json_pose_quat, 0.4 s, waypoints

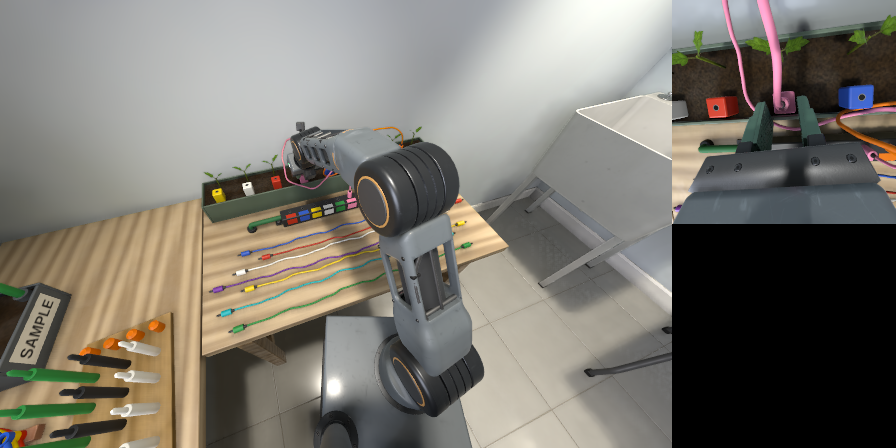R 590 283 126, 51 22 -83, 41 -91 1, 32. Base. Head 1 53. Camera 14 168 603, 60 1 -80, 2 -100 0
{"arm": {"position": [0.590, 0.283, 0.126], "rotation": [0.057, -0.935, -0.204, -0.284], "gripper": 0.032}, "base": [0.000, 0.000, 0.000], "head": [0.017, 0.924]}

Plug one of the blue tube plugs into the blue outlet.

{"arm": {"position": [0.501, 0.255, 0.213], "rotation": [0.126, -0.982, -0.040, -0.131]}}
